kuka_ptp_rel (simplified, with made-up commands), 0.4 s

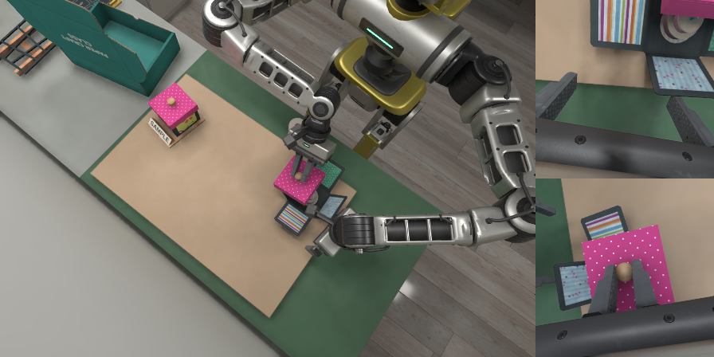R joints 94 13 -100 114 -124 75 -77, 413 63 129, 50 23 -84, 15 -97 -18, 19. L joints 99 49 -109 96 102 -70 -46, 468 211 91, 0 -18 -98, -100 0 0, 110. Torso joints 430. Base. Camera 666 181 944, -22 -20 -96, -70 71 1

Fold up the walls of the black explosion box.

R: PTP_REL {A1 -0.65, A2 -2.02, A3 2.21, A4 -1.56, A5 -0.11, A6 -1.51, A7 1.65}
R: GRIP(0.4)
L: PTP_REL {A1 -4.96, A2 1.72, A3 5.25, A4 -1.94, A5 7.38, A6 5.30, A7 -6.16}
